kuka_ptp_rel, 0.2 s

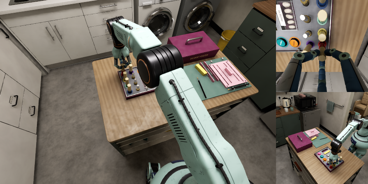R joints -33 62 42 -3 72 -51, 573 380 106, 0 -1 -100, 8 100 -1, 15, tips 0 -15 146, 14 8 146, -13 8 146. Torso joints 313. Base. Head 7 59. Camera 37 218 701, 52 6 -85, 12 -99 0

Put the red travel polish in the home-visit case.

PTP_REL {A1 0.05, A2 0.16, A3 0.08, A4 0.00, A5 -0.24, A6 -0.04}
GRIP(0.0)
